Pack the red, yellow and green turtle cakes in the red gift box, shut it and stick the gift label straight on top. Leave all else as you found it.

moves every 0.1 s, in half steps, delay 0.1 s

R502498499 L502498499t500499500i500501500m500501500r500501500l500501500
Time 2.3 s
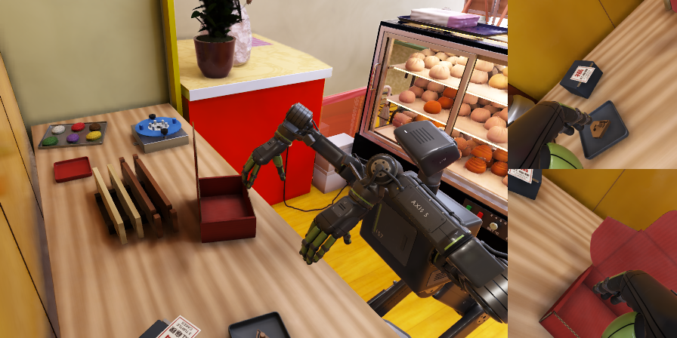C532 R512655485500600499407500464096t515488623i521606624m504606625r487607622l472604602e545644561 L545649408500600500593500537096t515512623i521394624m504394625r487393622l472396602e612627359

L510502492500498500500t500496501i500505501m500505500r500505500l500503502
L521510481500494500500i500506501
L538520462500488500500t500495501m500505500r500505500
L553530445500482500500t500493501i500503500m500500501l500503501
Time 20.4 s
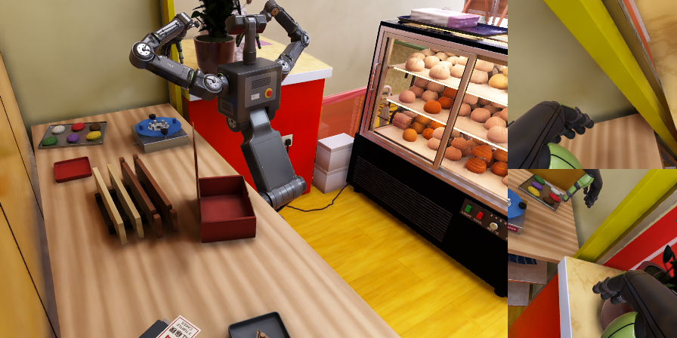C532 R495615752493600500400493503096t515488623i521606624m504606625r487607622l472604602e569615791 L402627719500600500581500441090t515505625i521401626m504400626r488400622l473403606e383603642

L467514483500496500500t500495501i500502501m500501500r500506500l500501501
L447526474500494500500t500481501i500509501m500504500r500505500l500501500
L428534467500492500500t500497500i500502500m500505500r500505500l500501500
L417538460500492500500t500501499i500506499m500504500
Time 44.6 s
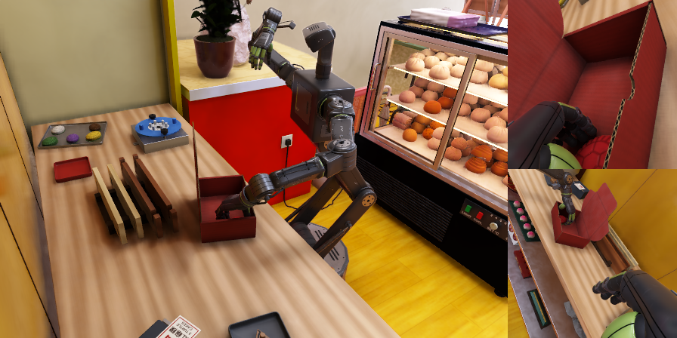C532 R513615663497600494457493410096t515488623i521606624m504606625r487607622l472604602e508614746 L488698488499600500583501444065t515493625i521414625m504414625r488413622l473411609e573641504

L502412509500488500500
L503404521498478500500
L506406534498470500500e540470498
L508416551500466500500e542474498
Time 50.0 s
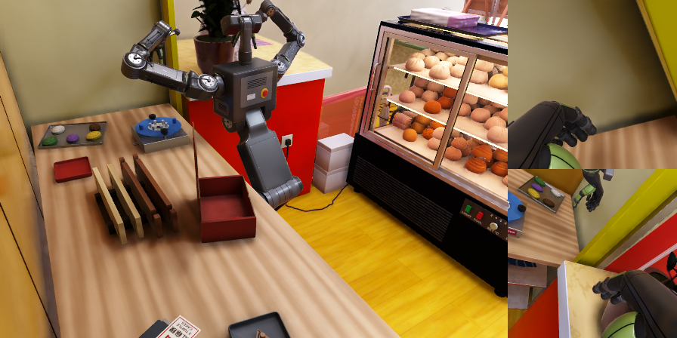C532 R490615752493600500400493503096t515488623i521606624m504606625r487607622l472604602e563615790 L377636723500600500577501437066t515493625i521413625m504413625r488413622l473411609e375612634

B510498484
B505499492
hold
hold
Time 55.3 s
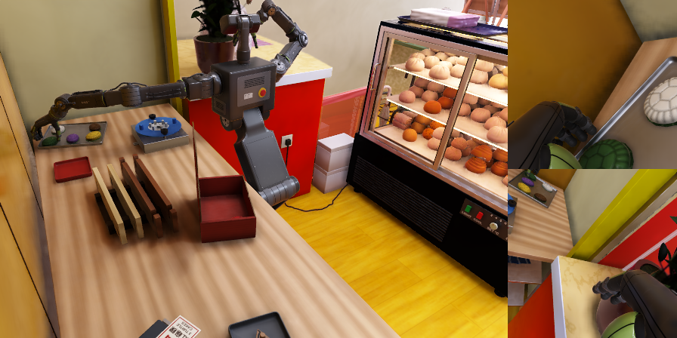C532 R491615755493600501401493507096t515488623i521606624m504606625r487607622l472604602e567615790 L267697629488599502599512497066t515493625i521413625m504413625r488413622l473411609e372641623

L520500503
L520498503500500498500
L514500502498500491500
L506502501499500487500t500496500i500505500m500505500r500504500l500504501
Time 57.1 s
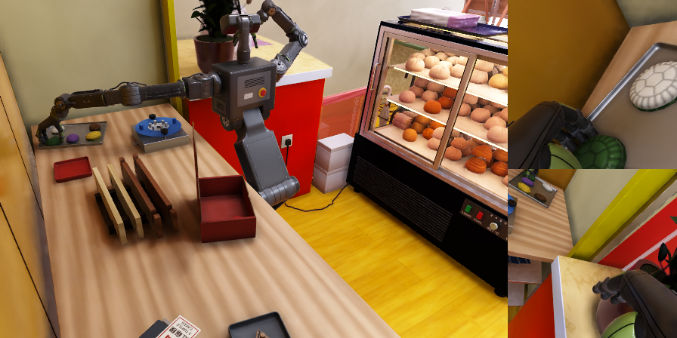C532 R491615755493600501401493507096t515488623i521606624m504606625r487607622l472604602e567615790 L271700630499600501600501497053t516486624i521420625m504418625r487421622l472422610e371641626

L502484499i500503500m500503500l500501500
L502476500
L503470503
L507464504
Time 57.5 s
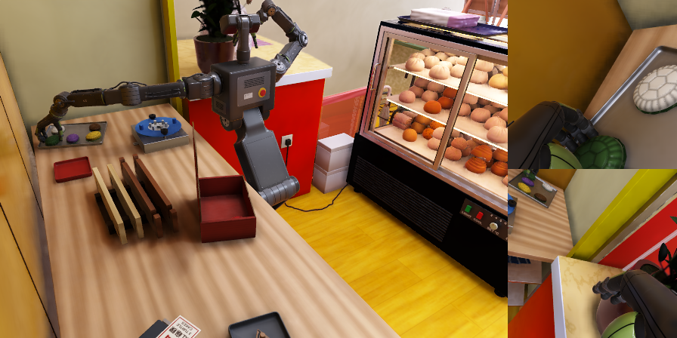C532 R491615755493600501401493507096t515488623i521606624m504606625r487607622l472604602e567615790 L271697629499600501600501497051t516486625i521420626m504419626r487421622l472423610e371641625

L510460502
L512460503t500494499i499504499m500503499r500501500l500502500
L510464502
L508474502
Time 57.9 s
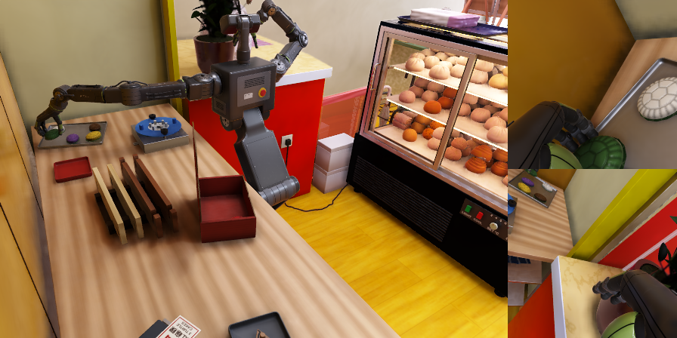C532 R491615755493600501401493507096t515488623i521606624m504606625r487607622l472604602e567615790 L273689630499600501600501497050t516485624i521421625m504419625r488422622l472424610e373639622

L506486501
hold
hold
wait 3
L504496501
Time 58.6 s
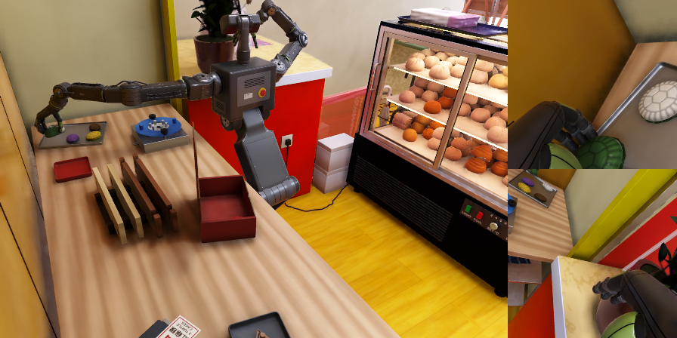C532 R491615755493600501401493507096t515488623i521606624m504606625r487607622l472604602e567615790 L273687630499600501600501497048t516484624i521422625m504420625r488422622l472424610e373638621

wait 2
L515488512500502500500
L530482528500504500500
L546472545502506500500
L562464557502508500500
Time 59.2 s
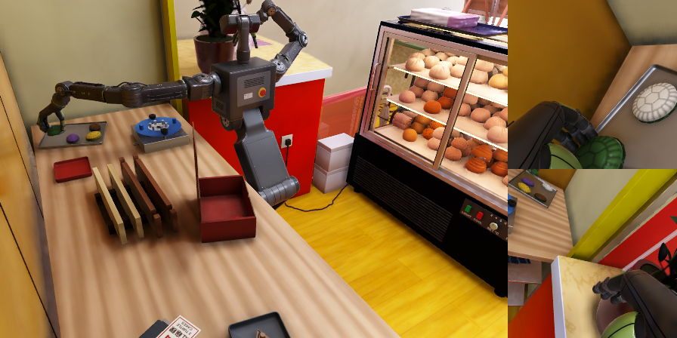C532 R491615755493600501401493507096t515488623i521606624m504606625r487607622l472604602e567615790 L276685633499600500600501496048t516484624i521422625m504420625r488422622l472424610e376639617

L571460563500510500500
L573458568500510500500
L572458572500510500500
L572460572500510498500e511510490
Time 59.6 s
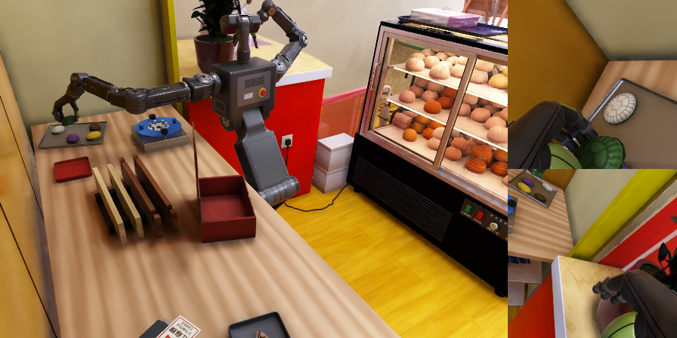C532 R491615755493600501401493507096t515488623i521606624m504606625r487607622l472604602e567615790 L290677647498600501599502489048t516484624i521422625m504420625r488422622l472425610e382641608

L572462572500510498500e505508495
L573460570500510498500e502502500
L573460570499510498500e499498506
L574462573499510498500
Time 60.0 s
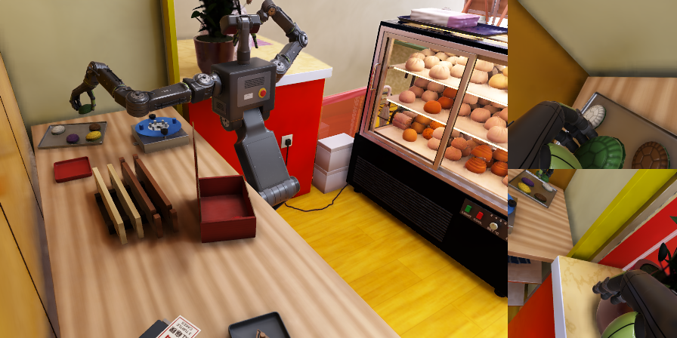C532 R491614755493600501401493507096t515488623i521606624m504606625r487607622l472604602e567615790 L305669662498600501598502482048t516484624i521422625m504420625r488422622l472425610e383643606

L572460572500510498500
L572460572500510498500
L573460570500510498500
L573460570500510500500
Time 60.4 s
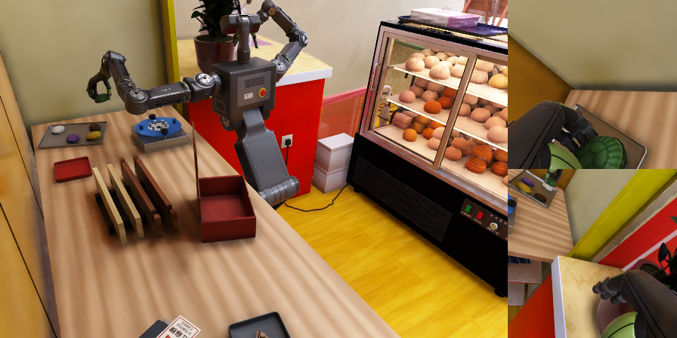C532 R491615755493600501401493507096t515488623i521606624m504606625r487607622l472604602e567615790 L321661677499600501597501475048t516484624i521422625m504420625r488422622l472425610e381641608

L573460570500510500500
L573460570500510498500
L573460570500510498500
L573462570500508500500e477460548
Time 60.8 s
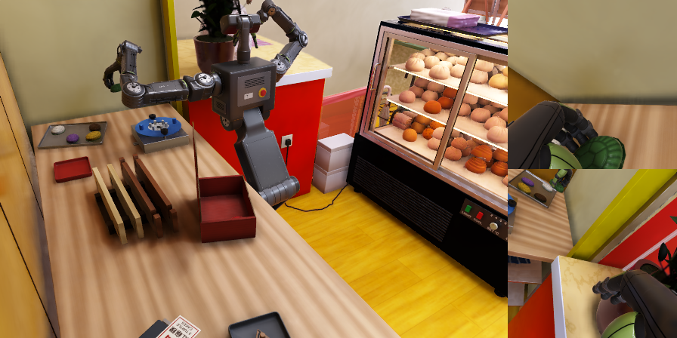C532 R491615755493600501401493507096t515488623i521606624m504606625r487607622l472604602e567615790 L337653692499600501595501468048t516484624i521422625m504420625r488422622l472425610e377636615

L573462570500508500500e479456550
L571460570500510500500e481452557
L571460570500510498500
L571460568500510498500
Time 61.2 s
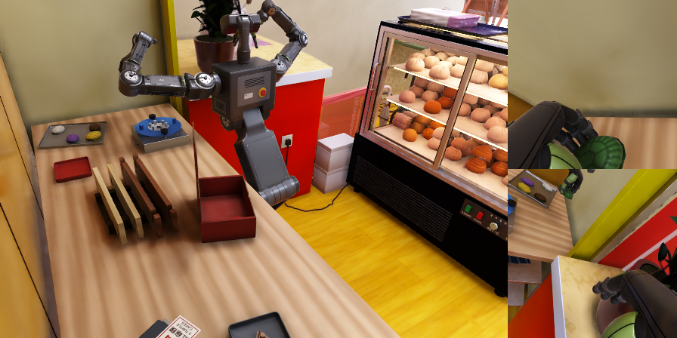C532 R491615755493600501401493507096t515488623i521606624m504606625r487607622l472604602e567615790 L352645708499600501592502462048t516484624i521422625m504420625r488422622l472425610e372627627

L570462565500510500500
L565466562500508500500
L552472548500506500500e501460552
L535480532500504500500t499495500i501503500r500501500
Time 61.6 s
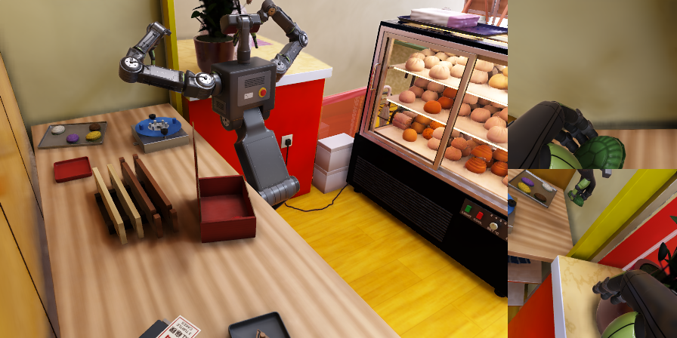C532 R491615755493600501401493507096t515488623i521606624m504606625r487607622l472604602e567615790 L367637722499600501590501456048t516484624i521422625m504420625r488422622l472425610e370617642

L517488515
L506494501500502498500
L501498496
hold
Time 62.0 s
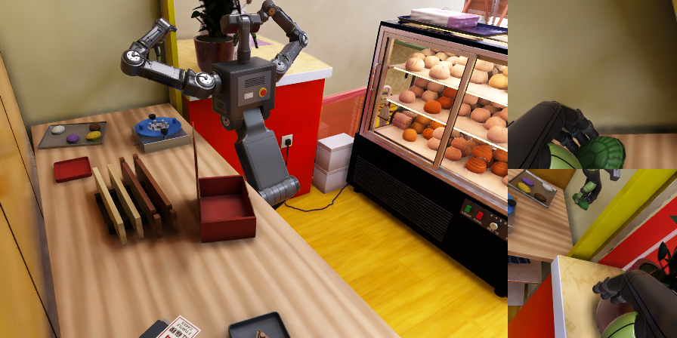C532 R492615755493600500401493507096t515488623i521606624m504606625r487607622l472604602e567615790 L372635727499600501589501454048t515484624i522422625m504420625r488422622l472425610e370613647

hold
hold
L500498498
L499500496
hold
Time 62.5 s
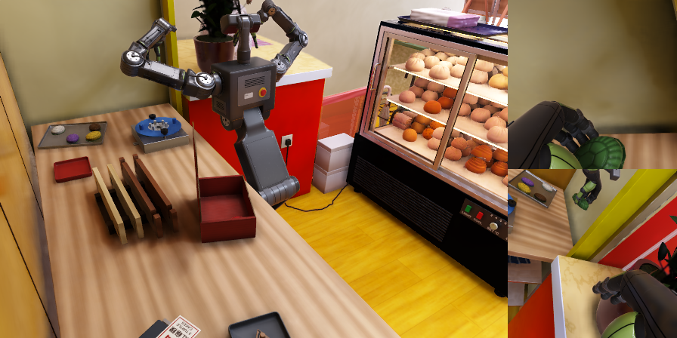C532 R492615755493600500401493507096t515488623i521606624m504606625r487607622l472604602e567615790 L371635727500600501588500453048t515484624i522422625m504420625r488422622l472425610e370613646

Lt501495499m499503500
hold
L502496499
B499500502
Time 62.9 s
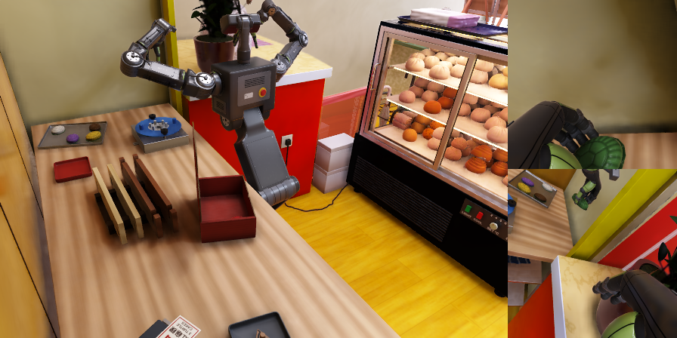C532 R491615755493600501401493507096t515488623i521606624m504606625r487607622l472604602e567615790 L371635727500600501588500453047t516484624i522422625m503421625r488423622l472425610e370613646

B495501508
B490501516
B485502525
B480503533
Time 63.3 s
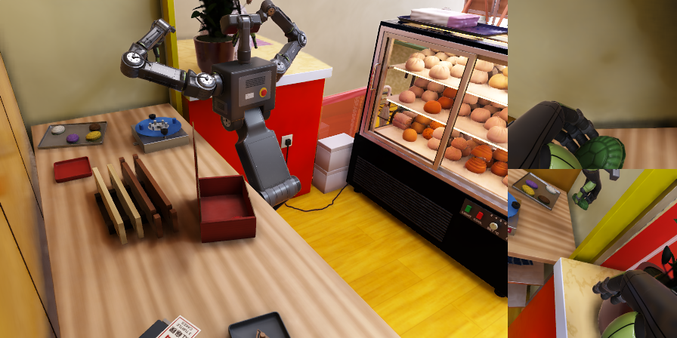C532 R490615753493600500400493504096t515488623i521606624m504606625r487607622l472604602e565615790 L371635721500600500590500456047t516484624i522422625m503421625r488423622l472425610e372613641

B475503540
B470503548
B466503555
B463504561
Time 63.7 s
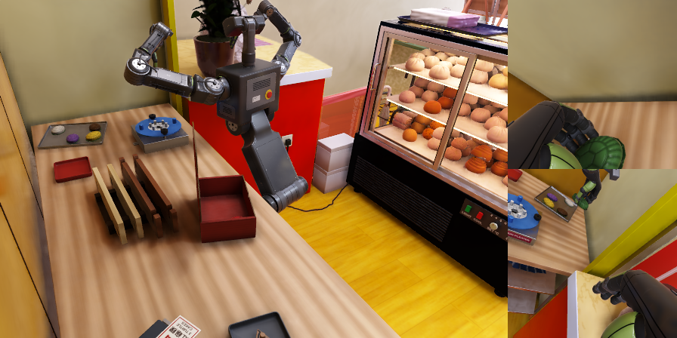C532 R488615742493600499401493491096t515488623i521606624m504606625r487607622l472604602e558614789 L374635694500600501595500468047t516484624i522422625m503421625r488423622l472425610e383613618

B460504566
B457504571
B454504576
B452504578
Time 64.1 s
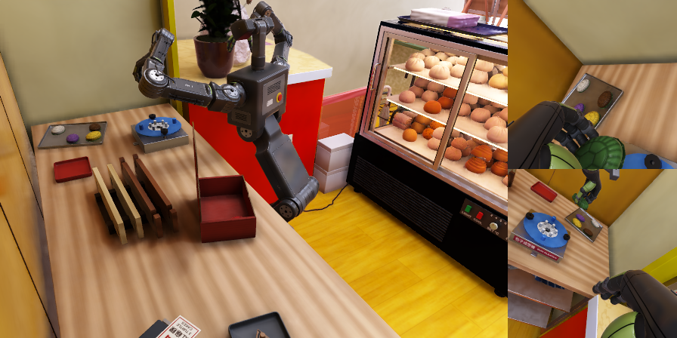C532 R486615724493600498405493471096t515488623i521606624m504606625r487607622l472604602e545615785 L384635654500600501599500489047t516484624i522422625m503421625r488423622l472425610e408613583

B450504580
L504496501500500502500 B450503582
B450503583
L503498505 B450504582
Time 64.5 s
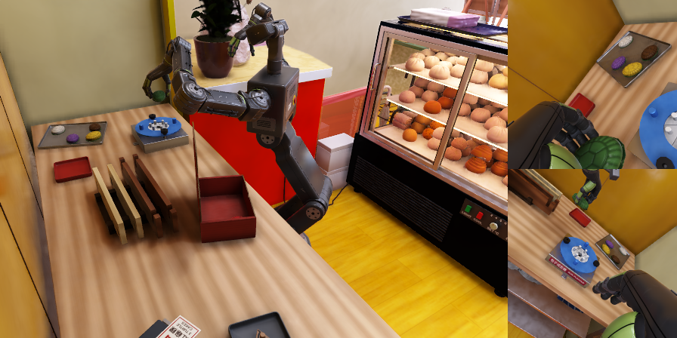C532 R489615703494600497415493448096t515488623i521606624m504606625r487607622l472604602e532614777 L407635610499600501599501513047t516484624i522422625m503421625r488423622l472425610e447613548

B451504580
B452504578
B454504575
B457504571
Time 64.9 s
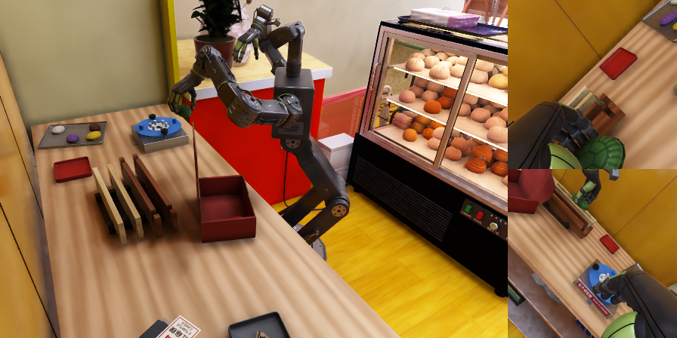C532 R496615684495600495430493429096t515488623i521606624m504606625r487607622l472604602e520615766 L440635575499600500593501537047t516484624i522422625m503421625r488423622l472425610e494613524

B460503566
B463503561
B467503554
B471504548
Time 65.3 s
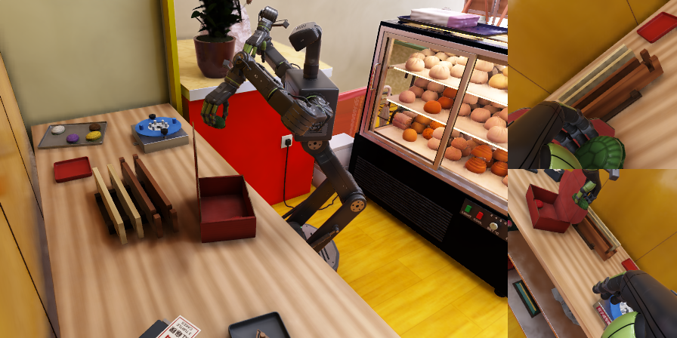C532 R505615672496600494443493418096t515488623i521606624m504606625r487607622l472604602e513615755 L468635554499600500585501552047t516484624i522422625m503421625r488423622l472425610e536613513

B475503541
B480502533
B485502525
B490502516
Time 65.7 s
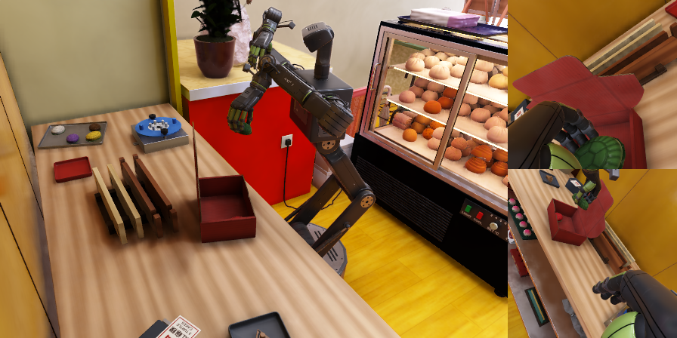C532 R513614664497600494455493411096t515488623i521606624m504606625r487607622l472604602e509615748 L493635542499600500577501564047t516484624i522422625m503421625r488423622l472425610e564613510

Li499503500m501502500r500501500 B495501507
hold
hold
L490510489500498500500
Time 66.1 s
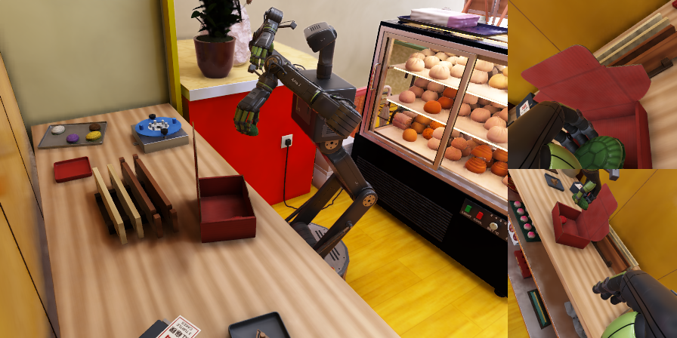C532 R514615663497600494457493410096t515488623i521606624m504606625r487607622l472604602e509615746 L496635541499600500576501565047t516484624i521422625m504421625r488423622l472425610e571613510

L485522478500496500500
L479536462500494500500
L470548449500492500500
L462558439500490500500
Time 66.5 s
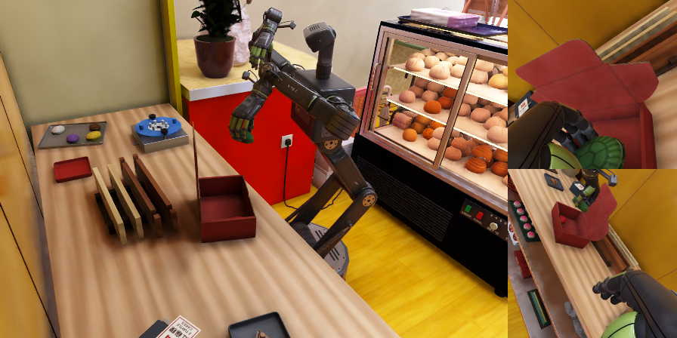C532 R514615663497600494457493410096t515488623i521606624m504606625r487607622l472604602e509615746 L492641534499600500574501568047t516484624i521422625m504421625r488423622l472425610e570616509

L458562438500488502500
L458562438500488502500
L458560438500488500500
L458562438500490500500e481516501
